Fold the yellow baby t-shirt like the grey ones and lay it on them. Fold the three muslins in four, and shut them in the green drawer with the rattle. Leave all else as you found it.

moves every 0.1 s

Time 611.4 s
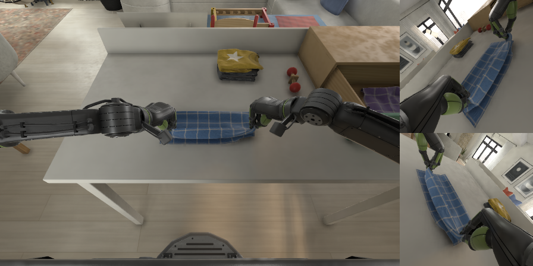C554 R547618346494599509442489581000t513543624i522548625m504550627r487547622l472549609e623572274 L478617342506599513454514413000t514447621i523445627m503451626r488453622l472451609e390559292 E500554

R500499499
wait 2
R500495502 L499496501
R500490504 L499491504
R499486508 L499486507e501489503
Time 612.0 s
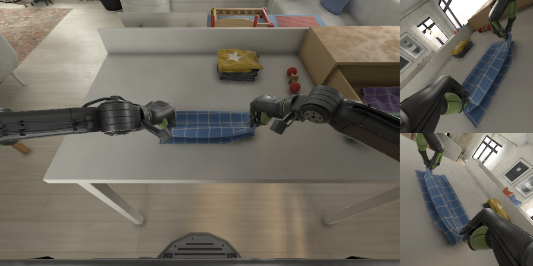C554 R547616347494599509442489581000t513543624i522548625m504550627r487547622l472549609e623571275 L478615343506599512454514413000t514447621i523445627m503451626r488453622l472451609e390558292 E500554

R499483510 L500483509500501500500
R500482512501500500500 L499483510500501499500
R500482512 L499483511
R499483512501500501500 L499483512
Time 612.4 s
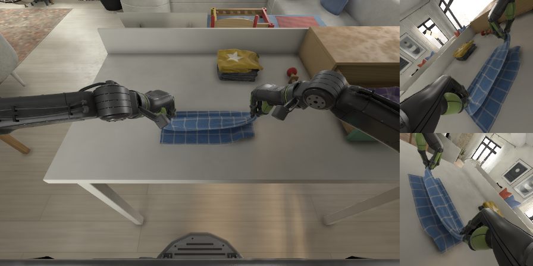C554 R547610352494599509442489581000t513543624i522548625m504550627r487547622l472549609e621570279 L478609347507599512453514413000t514447621i523445627m503451626r488453622l472451609e391554293 E500554

R499484513 L499484512501501499500
R499484514 L499484513
R499483515501500501500 L498484514501501499500
R499484515502500501500 L499484514
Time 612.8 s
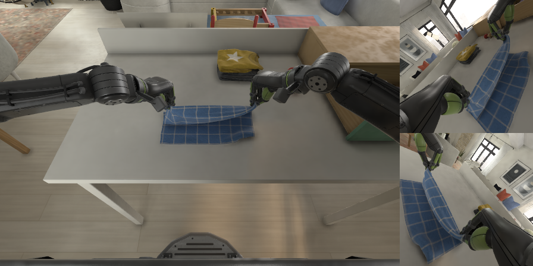C554 R546603358492599510442487580000t513543624i522548625m504550627r487547622l472549609e619568283 L477603353509599513452515414000t514447622i523446627m503451626r488453622l472451609e391551294 E500554

R500485515 L499485514501500499500
R500486516 L499485515501500498500
R500487517501500501500 L498487515e503492504
R499489516502500501500 L498489515501501499500e504493505
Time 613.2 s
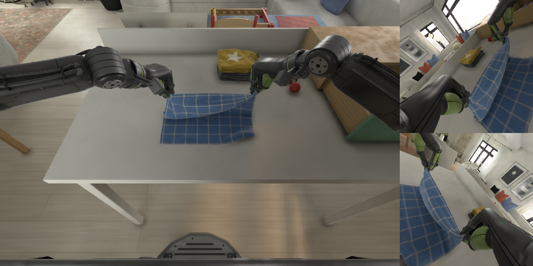C554 R546597366491599512442485580000t513543624i522548625m504550627r487547622l472549609e616567287 L477596360511598514452517414000t514447622i523446627m503451626r488453622l472451609e393548295 E500554

R500490517e496498506 L499490516501501499500e505495505
R500491520501501501500e490497513 L500492518501501499500e507497506
R499492523501501501500 L499492520
R499492524 L499492522501500499500
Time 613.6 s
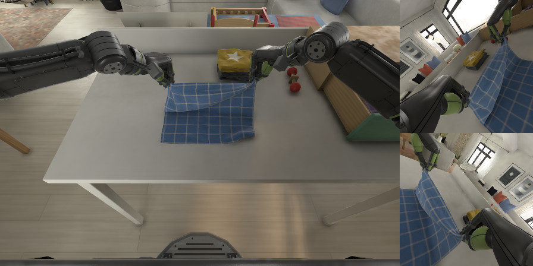C554 R546593375490598514443483580000t513543624i522548625m504550627r487547622l472549609e612565292 L477592369512598514451519415000t514447622i523446627m503451626r488453622l472451609e395545297 E500554

R500494524501500500500 L499493522
R500495521501500500500 L500495519500501499500
R500496516502500501500 L500496514501501499500
R500498508 L500499506
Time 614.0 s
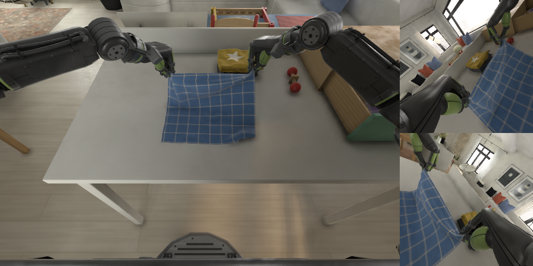C554 R546591385489598515443481580000t513543624i522548625m504550627r487547622l472549609e606565297 L477590377514598515450520416000t514447622i523446627m503451626r488453622l472451609e399545300 E500554

R500503500 L500503498
R500510493 L500510490
R501515488500500499500 L500516484
R500516486499500499500 L500517482
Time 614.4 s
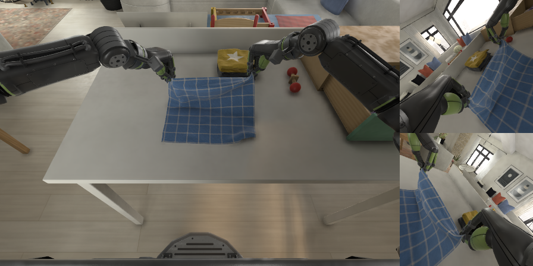C554 R546595383489598516442481579000t513543624i522548625m504550627r487547622l472549609e608567295 L477595374514598515450520416000t514447622i523446627m503451626r488453622l472451609e398548299 E500554

R500514485 L500515483499499501500
R501513483499500499500 L501512483e498502498
R502512482 L502512482
R501512482499500499500 L501511482500500501500
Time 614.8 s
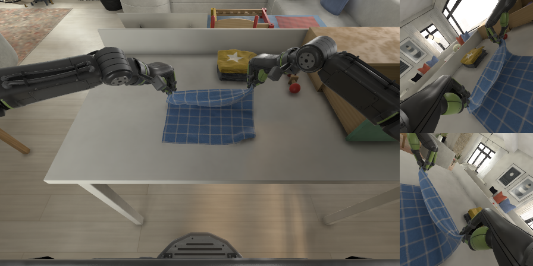C554 R546602376490598515442482580000t513543624i522548625m504550627r487547622l472549609e611570291 L478602367513598515451519415000t514447622i523446627m503451626r488453622l472451609e395551297 E500554

R501513482498500499500 L500513482499499502500
R501512483 L501512482
R501512483499500499500 L502513483499499501500
R501513484498500499500 L502514484
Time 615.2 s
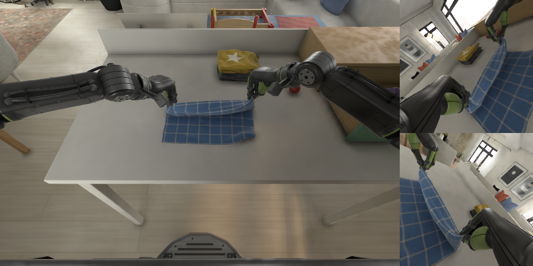C554 R547608369491599513442485580000t513543624i522548625m504550627r487547622l472549609e614572287 L478608360511598514452517414000t514447622i523446627m503451626r488453622l472451609e394554296 E500554

R502514485498500499500 L501514484499499502500
R501514485 L501514484
R501514484499500499500 L501513485499499501500
R501514484498500498500 L501514484499499502500
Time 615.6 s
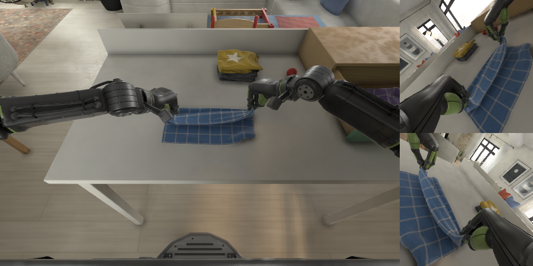C554 R547614364492599511442487580000t513543624i522548625m504550627r487547622l472549609e617573283 L479614354509599513452516413000t514447622i523445627m503451626r488453622l472451609e393558295 E500554

R501513485 L501513484
R501510487499500499500 L501511487e500503500
R501507490e504500497 L500507491500499501500e501501501
R500503495 L500502495
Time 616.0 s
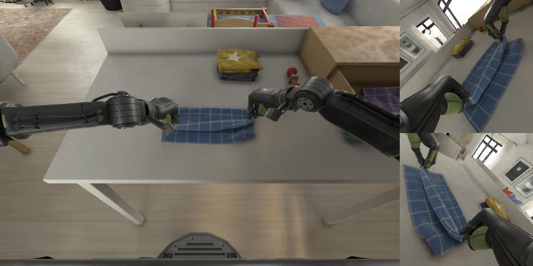C554 R548619357494599509442489581000t513543624i522548625m504550627r487547622l472549609e619574280 L479619349507599512453514413000t514447621i523445627m503451626r488453622l472451609e393559294 E500554

R500499499 L500499498
hold
hold
hold
R500499497 L500500497
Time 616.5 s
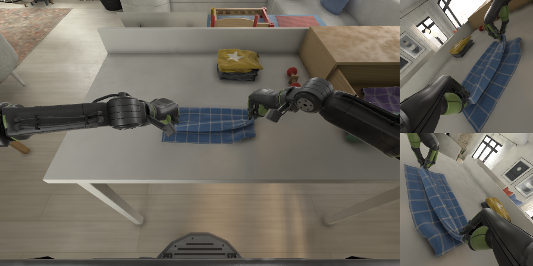C554 R548619357494599509442489580000t513543624i522548625m504550627r487547622l472549609e619573280 L479619348506599512453514413000t514447621i523445627m503451626r488453622l472451609e393560294 E500554

R500499494 L500500496
R500499492 L499501495
R500500490 L499501494
R500500489 L500502493
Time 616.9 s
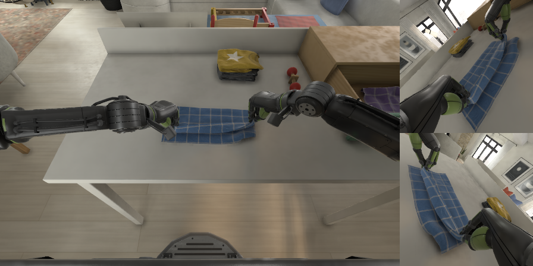C554 R548620354494599509442489581000t513543624i522548625m504550627r487547622l472549609e620573278 L479620346506599512453514413000t514447621i523445627m503451626r488453622l472451609e393560294 E500554

R499500489 L500502493
R500500489 L499502493
R500500488500501500500 L499502494
R500500488501501501500 L500502494501499500500
